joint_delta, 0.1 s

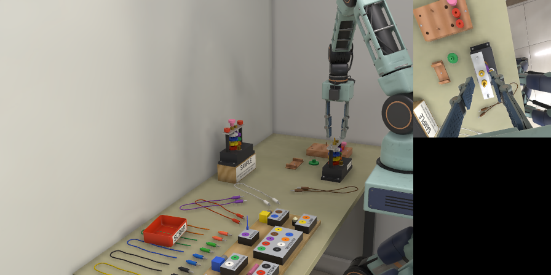R joints 23 26 -33 113 19 45 24, 313 -341 822, 1 -1 -100, -100 2 -1, 39. Torso joints 236. Base. Camera -141 1310 1358, 49 -82 -31, -86 -50 -5

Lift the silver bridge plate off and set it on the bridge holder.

R508518512513516476489500
